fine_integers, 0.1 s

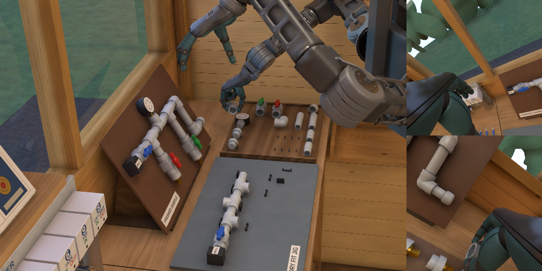R 431 -497 111, 0 0 -100, 92 -40 0, 17, tips 15 25 124, 15 69 125, 6 45 63, -10 43 56. L 567 143 554, 0 0 -100, -100 0 0, 96, tips 15 12 123, 21 -106 124, 4 -106 125, -13 -107 122. Base. Camera 686 1536 1107, -6 -88 -47, -99 10 -5
43077,-49657,11068,-26207,-17230,2,1683,1544,2496,12415,1540,6857,12500,640,4500,6280,-998,4308,5583,56652,14262,55357,22222,-22201,-8,9600,1505,1197,12309,2111,-10564,12424,399,-10618,12530,-1256,-10691,12154,0,0,0

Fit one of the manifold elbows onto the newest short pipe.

45573,-44610,11068,-23464,-20813,13,140,1644,3969,12073,1734,5472,12111,643,4504,6274,-996,4311,5575,56649,14267,55358,22217,-22198,-2,9600,1504,1195,12310,2112,-10563,12425,399,-10616,12531,-1257,-10692,12153,16,14,0
